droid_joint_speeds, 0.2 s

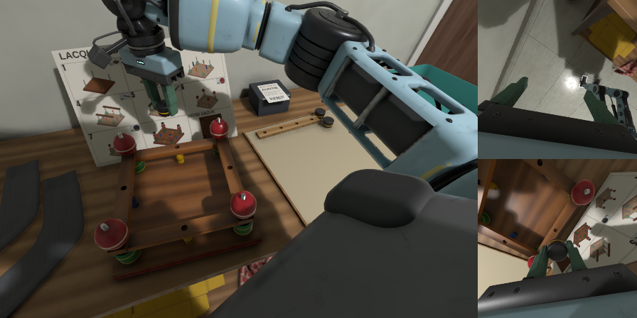R joints 126 26 -81 70 -89 103 -67, 616 -183 196, 0 0 -100, 93 37 0, 35. L joints -16 72 68 118 88 -115 12, 303 548 156, 0 0 -100, 0 -100 0, 110. Torso joints 368. Base. Head -39 47. Camera 190 -50 469, 53 -43 -73, -63 -78 0

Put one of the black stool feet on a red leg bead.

[0.02, -0.66, -0.04, -0.77, -0.06, -0.03, -0.76, 1.00, 0.00, 0.00, 0.00, -0.01, 0.00, 0.00, 0.00, 0.00, 0.000, 0.000, 0.000, 0.00, 0.00, 0.00]
